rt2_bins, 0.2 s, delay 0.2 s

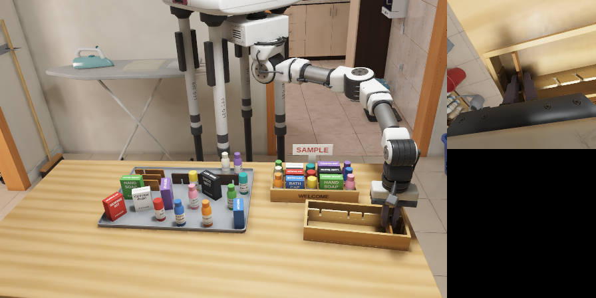R 890 -90 41, 1 0 -100, -71 -70 -1, 13. Base. Camera 1364 -864 759, -76 43 -49, 53 85 -7

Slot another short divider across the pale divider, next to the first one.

0 127 127 151 128 128 128 225 128 128 128
